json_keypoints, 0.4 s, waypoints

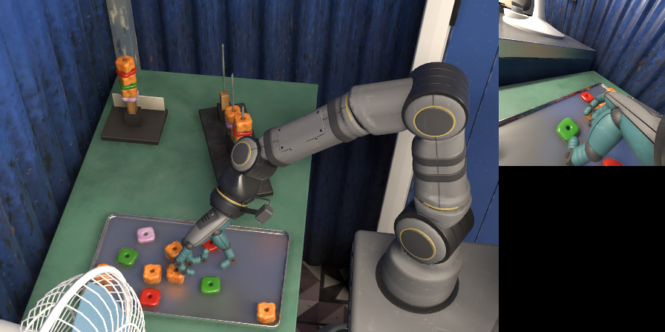R 426 93 808, -16 38 -91, 92 39 0, 27, tips 13 12 91, 13 66 91, 6 37 62. Base. Camera 260 753 1814, 10 -67 -74, -99 -14 0
{"arm": {"points": [445.1, 47.6, 917.6, 404.5, 83.6, 808.0, 448.0, 102.0, 808.1], "thumb": [13.2, 11.9, 90.7], "index": [13.4, 66.5, 91.1], "middle": [5.6, 36.9, 61.9]}, "base": [0.0, 0.0, 0.000]}

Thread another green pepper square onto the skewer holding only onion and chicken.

{"arm": {"points": [439.9, 60.2, 898.4, 399.3, 96.2, 788.8, 442.7, 114.6, 788.9], "thumb": [13.3, 11.8, 90.8], "index": [13.4, 66.5, 91.0], "middle": [5.6, 36.9, 62.0]}, "base": [0.3, -0.2, 0.000]}
